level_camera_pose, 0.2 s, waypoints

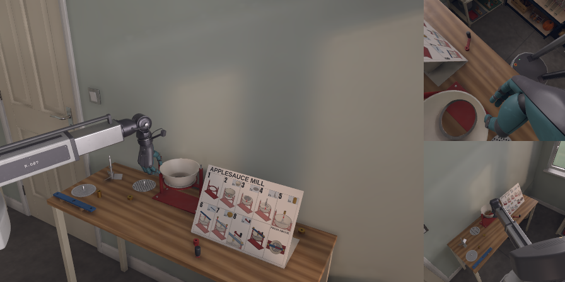R -231 764 1398, 36 77 53, -27 63 -73, 26, tips 15 27 122, 21 68 123, 4 68 123, -12 68 119, -28 70 108. Base. Camera 995, 0 41 91, 100 -1 0
R442691599536577553473563427026t500500500i500500500m500500500r500500500l500500500 B500500500

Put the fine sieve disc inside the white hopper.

R442691599536577553473563427038t500484503i498519500m500485491r500491497l501495499
